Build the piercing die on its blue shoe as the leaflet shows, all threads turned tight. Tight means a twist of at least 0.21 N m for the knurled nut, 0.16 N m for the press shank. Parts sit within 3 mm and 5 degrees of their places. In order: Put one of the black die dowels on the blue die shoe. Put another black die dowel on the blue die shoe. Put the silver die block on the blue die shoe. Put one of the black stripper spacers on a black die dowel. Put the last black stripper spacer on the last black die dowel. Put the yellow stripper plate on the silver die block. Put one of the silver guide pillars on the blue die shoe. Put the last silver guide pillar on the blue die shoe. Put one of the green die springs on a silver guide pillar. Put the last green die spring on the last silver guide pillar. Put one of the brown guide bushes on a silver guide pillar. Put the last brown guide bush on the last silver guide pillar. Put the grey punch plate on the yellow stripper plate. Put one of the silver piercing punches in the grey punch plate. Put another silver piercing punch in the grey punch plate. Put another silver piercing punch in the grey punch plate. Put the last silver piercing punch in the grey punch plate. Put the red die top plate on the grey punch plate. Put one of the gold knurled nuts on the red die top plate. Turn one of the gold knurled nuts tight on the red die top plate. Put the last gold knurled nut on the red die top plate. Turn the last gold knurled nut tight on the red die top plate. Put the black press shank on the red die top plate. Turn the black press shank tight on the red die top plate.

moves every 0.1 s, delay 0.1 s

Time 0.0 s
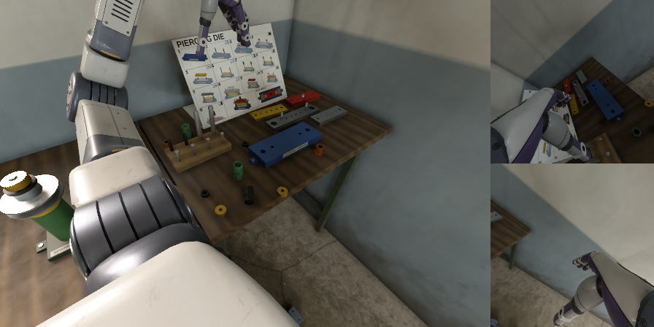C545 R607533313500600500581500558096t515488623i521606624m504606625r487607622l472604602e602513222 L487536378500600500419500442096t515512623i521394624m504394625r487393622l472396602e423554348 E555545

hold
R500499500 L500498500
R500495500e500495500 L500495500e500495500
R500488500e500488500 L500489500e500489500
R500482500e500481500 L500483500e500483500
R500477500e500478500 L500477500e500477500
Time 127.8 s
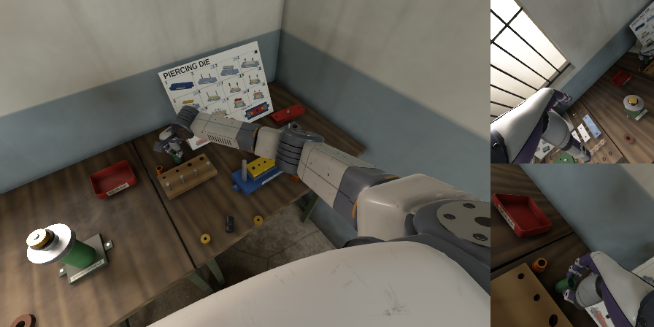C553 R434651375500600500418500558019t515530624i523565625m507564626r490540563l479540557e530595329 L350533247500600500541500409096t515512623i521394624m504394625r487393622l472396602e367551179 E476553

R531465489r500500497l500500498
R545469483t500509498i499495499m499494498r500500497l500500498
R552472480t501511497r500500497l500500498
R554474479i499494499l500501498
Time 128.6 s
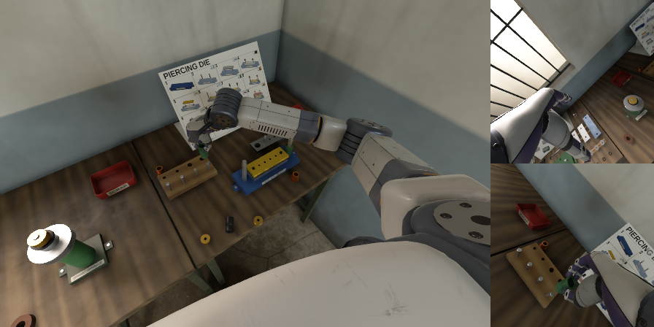C553 R466629363499600501418499558018t515531624i524565626m506563625r490541558l478541552e565591332 L350533247500600500541500409096t515512623i521394624m504394625r487393622l472396602e367552179 E476553

R554475479r499501499l500501499
R553475479
R552475480
R544484482r500502499
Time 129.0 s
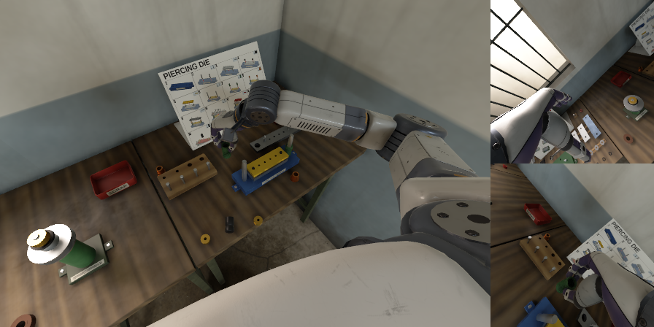C553 R487619355499600501418499558018t515530625i524565625m506563625r490542556l478542551e586584327 L350533247500600500541500409096t515512623i521394624m504394625r487393622l472396602e367552179 E476553

R532497488
R518507493
hold
R502503500
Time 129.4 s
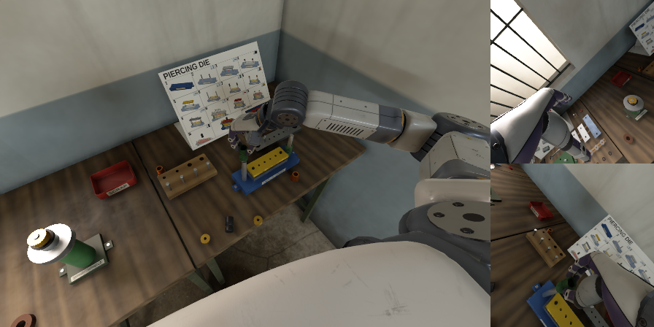C553 R498618350499600500418499558018t515530625i524565625m506563625r490543556l478542551e599578321 L350533247500600500541500409096t515512623i521394624m504394625r487393622l472396602e367552179 E476553

Rt500512497m501495499
hold
hold
R500500500
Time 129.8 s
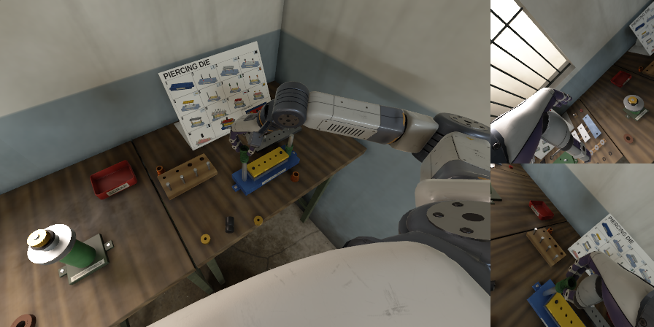C553 R498618350500600500418500558019t515530625i524565625m507563626r490543556l478542551e600578321 L350533247500600500541500409096t515512623i521394624m504394625r487393622l472396602e367552179 E476553

R500501501499500501500
R500503501
R500505500
R500506500
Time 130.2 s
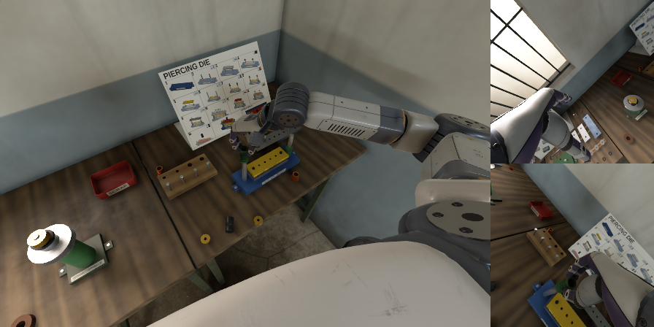C553 R498619351499600499418500558019t515530625i524565625m507563626r490543556l478542551e600578320 L350533247500600500541500409096t515512623i521394624m504394625r487393622l472396602e367552179 E476553

R500506500
R500506500
R500506500
hold
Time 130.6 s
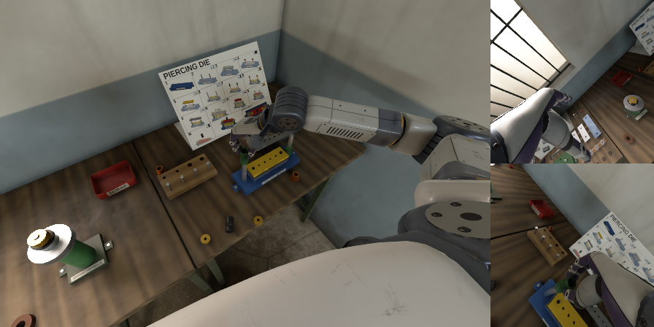C553 R498622350499600499418500558019t515530625i524565625m507563626r490543556l478542551e600579320 L350533247500600500541500409096t515512623i521394624m504394625r487393622l472396602e367552179 E476553

Rt502511496m499494497
hold
hold
hold
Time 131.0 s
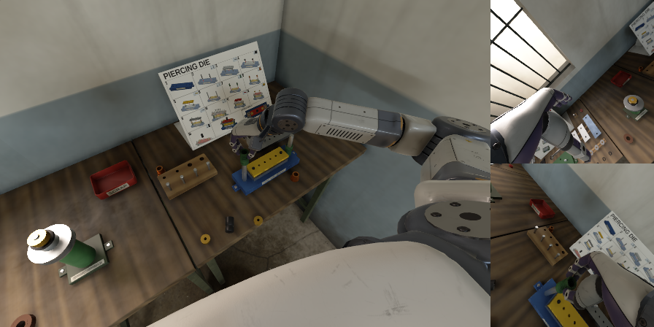C553 R498622351499600499418500558018t515530624i524565625m506563625r490543556l478542551e600579320 L350533247500600500541500409096t515512623i521394624m504394625r487393622l472396602e367552179 E476553

R499510500
R499520500
R500530499
R501533500
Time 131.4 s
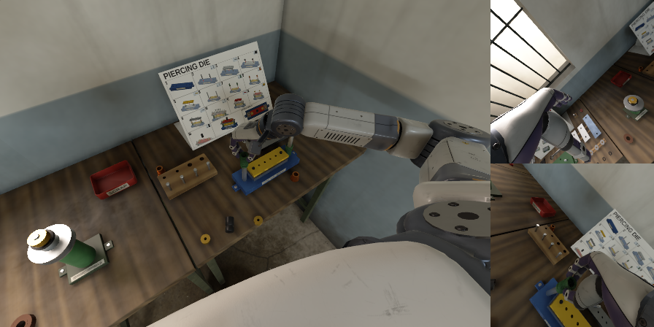C553 R498627351499600499418500558018t516530624i524565625m506563625r490543556l478542551e600581319 L350533247500600500541500409096t515512623i521394624m504394625r487393622l472396602e367552179 E476553

R501536500
R500536500
R499534500
R500530500e497509497
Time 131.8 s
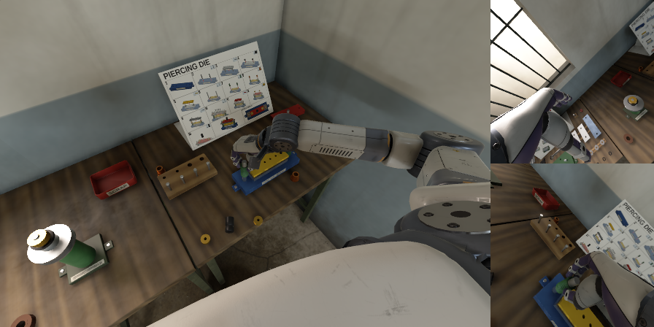C553 R498641351499600499418500558018t516530624i524565625m506563625r490543556l478542551e599586317 L350533247500600500541500409096t515512623i521394624m504394625r487393622l472396602e367552179 E476553

R500519500e499504499
hold
hold
Rt500512497m500496499
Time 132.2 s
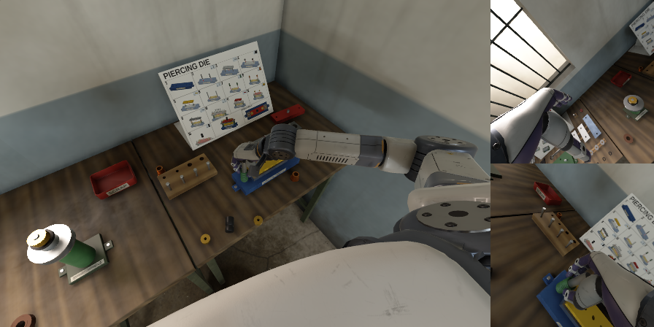C553 R498647351499600499418499558018t516530624i524564625m506562625r490543556l478542551e598588317 L350533247500600500541500409096t515512623i521394624m504394625r487393622l472396602e367551179 E476553

hold
Rt500506499i499497499m500498499
Rt501500500i500499500m500499500
Rt500498500i500502500m500502500
Rt500496500i500504500m500504500
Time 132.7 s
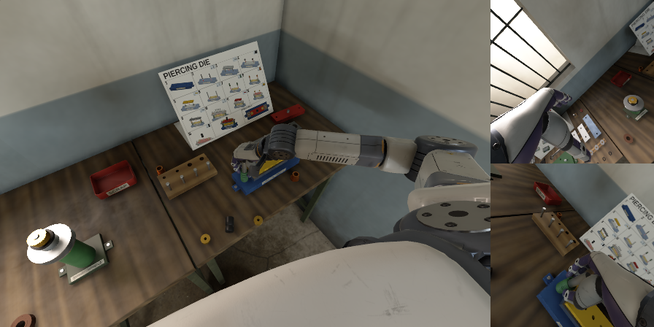C553 R498647351499600499418499558020t515529624i524565625m506563625r490543556l478542551e598588316 L350533247500600500541500409096t515512623i521394624m504394625r487393622l472396602e367551179 E476553

Rt500490500i500511500m500512500r500499502l500499501
Rt500490500m500512500r500496504l501497503
Ri500506500m500508500r500499505l500499504
Rt500498500r500499503l500499503
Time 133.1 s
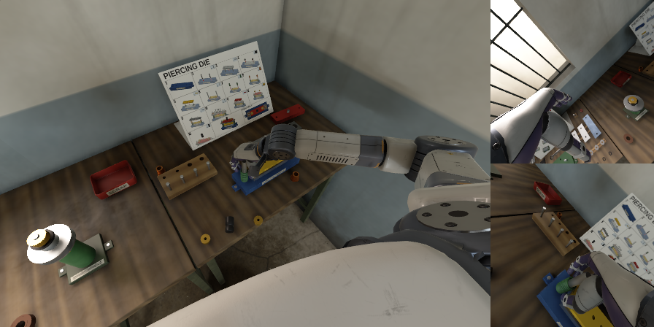C553 R498647351499600499418500558041t515519624i524575625m506575625r490540559l478540553e598588316 L350533247500600500541500409096t515512623i521394624m504394625r487393622l472396602e367551179 E476553

Rr500501504l501499505
hold
Rr500501503l501500504
Rr500500502
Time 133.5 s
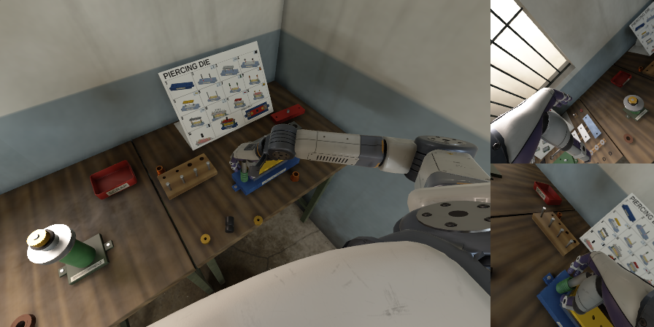C553 R498647351499600499418499558043t515518624i524576625m506576625r490541563l479539558e598588316 L350533247500600500541500409096t515512623i521394624m504394625r487393622l472396602e367551179 E476553

R500499500l500500501
Rr500499501
R500491500r500499501
R500477500
R500460500
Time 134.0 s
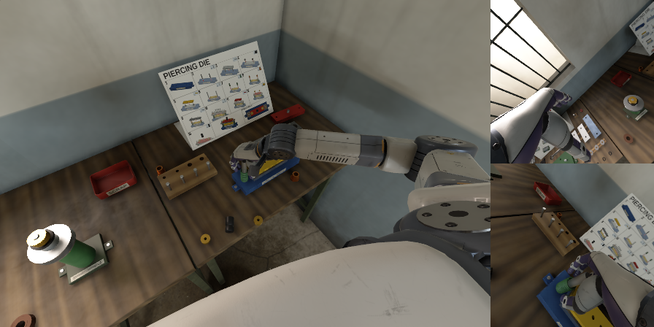C553 R498646350499600499418500558043t515518624i524576625m506576625r490541566l479539560e598588317 L350533247500600500541500409096t515512623i521394624m504394625r487393622l472396602e367551179 E476553

R500447500
R505450500500496500500
R513465501500489500500
R520484503500483500500
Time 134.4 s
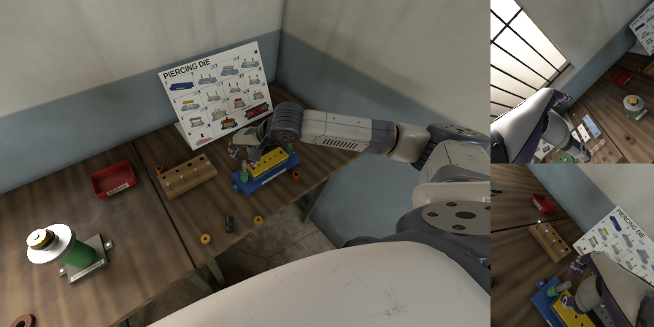C553 R498629350498600499417499556043t515518624i524576625m506576625r490540566l479539560e600581319 L350533247500600500541500409096t515512623i521394624m504394625r487393622l472396602e367551179 E476553

R524498504500480500500
R525505504500479500500
R525509503500479500500
R524509502500478500500
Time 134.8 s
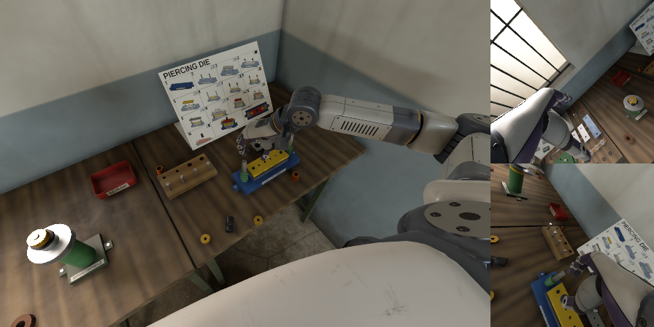C553 R507625352499600499406499535043t515518624i524576625m506576625r490540566l479539560e607574316 L350533247500600500541500409096t515512623i521394624m504394625r487393622l472396602e367551179 E476553

R524509502500478500500
R525509503500478500500
R525509503500478500500
R525509503500478500500
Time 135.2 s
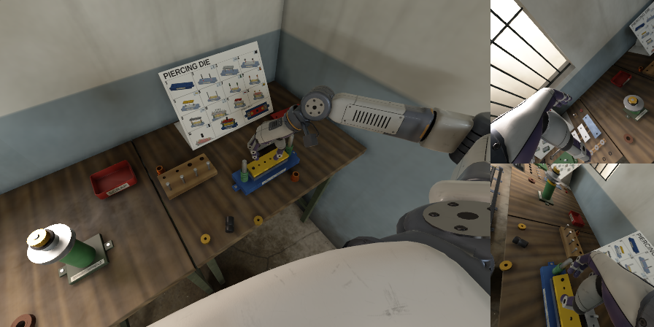C553 R516629353499600499400499507043t515518624i524576625m506576625r490540566l479539560e611571313 L350533247500600500541500409096t515512623i521394624m504394625r487393622l472396602e367552179 E476553

R524508503501479500500
R524508503501479500500
R524509502500478499500
R524509502500478499500
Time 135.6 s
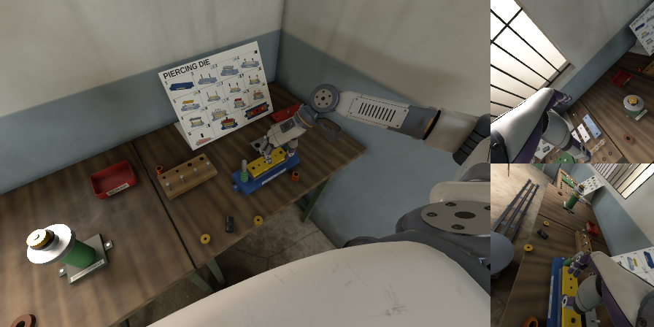C553 R526632354499600500402499479043t515518624i524576625m506576625r490540566l479539560e611571312 L350533247500600500541500409096t515512623i521394624m504394625r487393622l472396602e367552179 E476553

R525509503500478500500
R525509503500479500500
R525510503500479500500
R523517502501479499500
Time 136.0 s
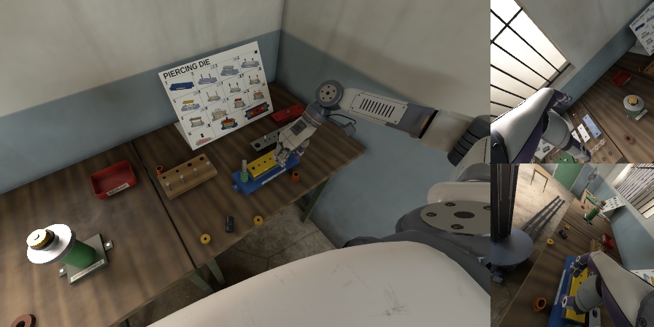C553 R535635355499600500413499451043t515518624i524576625m506576625r490540566l479539560e610573313 L350533247500600500541500409096t515512623i521394624m504394625r487393622l472396602e367551179 E476553

R521530502501481499500e491509506
R516539502500486499500e489513506
R509540502500492500500e489514505
R503530501
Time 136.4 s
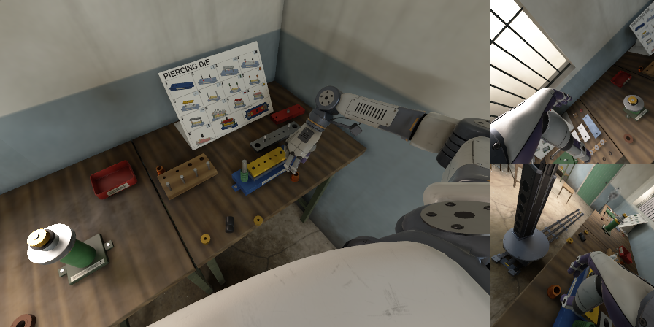C553 R543645356500600500427500432043t515518624i524576625m506576625r490540566l479539560e607576315 L350533247500600500541500409096t515512623i521394624m504394625r487393622l472396602e367551179 E476553

R501516499
hold
R500500499500500499500
hold
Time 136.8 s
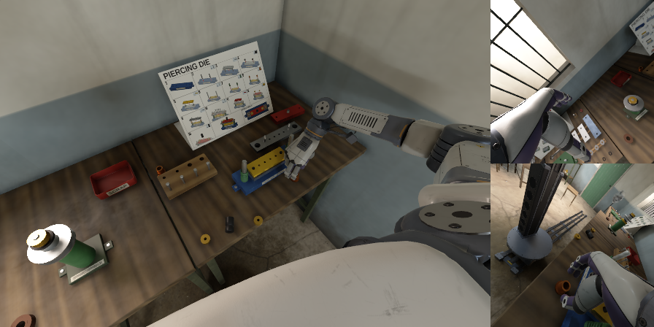C553 R544653356499600500429500430043t515518624i524576625m506576625r490540566l479539560e605579315 L350533247500600500541500409096t515512623i521394624m504394625r487393622l472396602e367552179 E476553

hold
R500506502t500501500
R500513503t500505500i500498500m500498500r500500499l500500499
R500517502t500501500i500501500m501500500r500500501l501500500
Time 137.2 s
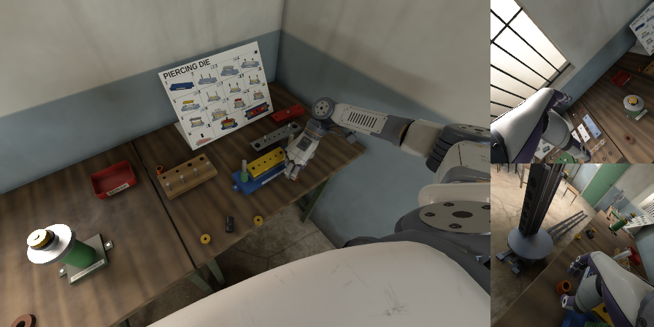C553 R544654356500600500429500429043t515518624i524576625m506576625r490540566l479539560e605580315 L350533247500600500541500409096t515512623i521394624m504394625r487393622l472396602e367552179 E476553

R500515501t500504500i500498500m500497500r500500499
R500509500t500498500i500499500m500499500r500500501l500500501
hold
hold
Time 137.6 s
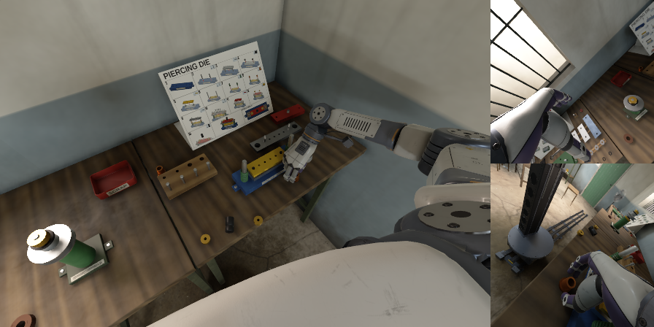C553 R544659356500600500429500429038t515521624i524574625m506574625r490540566l479539560e603582316 L350533247500600500541500409096t515512623i521394624m504394625r487393622l472396602e367552179 E476553

hold
Rt500505500i500495500m500495500
hold
Rt500505500i500495500m500495500
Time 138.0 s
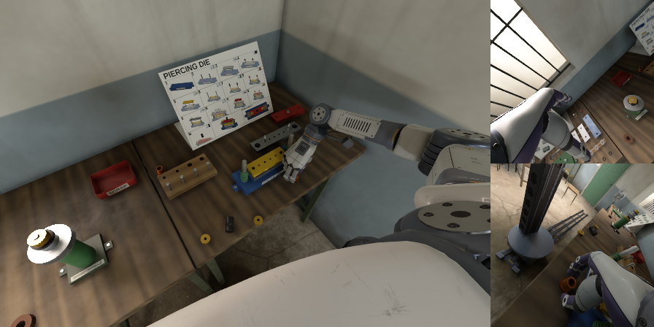C553 R544659356500600500429500429035t515522624i524571625m506571625r490540566l479539560e603582316 L350533247500600500541500409096t515512623i521394624m504394625r487393622l472396602e367552179 E476553

Rt500504500i500495500m500495500
Rt500504500i500496500m500495500
Rt500504500i500495500m500495500
Rt500505500i500495500m500495500
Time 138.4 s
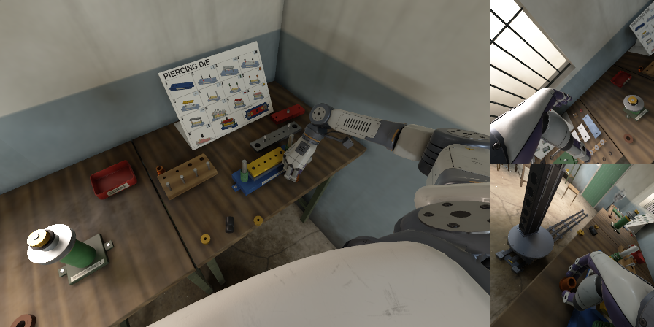C553 R544659356500600500429500429024t515527624i524566625m506565625r490540566l479539560e603582316 L350533247500600500541500409096t515512623i521394624m504394625r487393622l472396602e367552179 E476553

Rt500505500i500495500m500495500
Rt499500500i500499500m500495500
Rt500504499i499498499m500499499r500500499l500500499
Rt500509497i499497499m500498498r500500497l500500498
